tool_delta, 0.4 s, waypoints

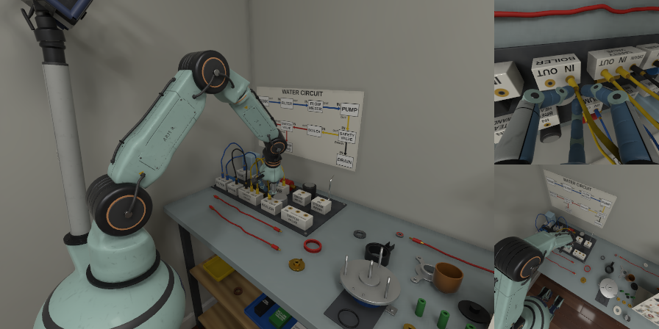R 67 500 946, -5 93 36, -17 -36 92, 14, tips 0 -13 144, 13 9 146, -14 9 146. Base. Camera 590, -2 38 93, 100 5 0

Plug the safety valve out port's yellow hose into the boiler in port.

R501499499501500500501t500502500i499500500m499500500 B500500500
